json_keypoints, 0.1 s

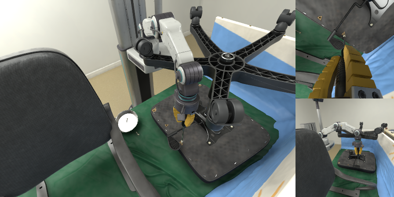R 613 -205 1011, 7 -3 -100, 66 75 3, 16. Camera 837 -494 1549, -59 33 -74, 56 82 -9
{"arm": {"points": [604.4, -202.0, 1130.5, 600.6, -218.4, 1010.3, 624.5, -191.6, 1011.2]}}

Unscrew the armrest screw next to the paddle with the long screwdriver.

{"arm": {"points": [604.4, -201.0, 1134.1, 602.0, -210.1, 1013.8, 624.0, -199.7, 1015.1]}}
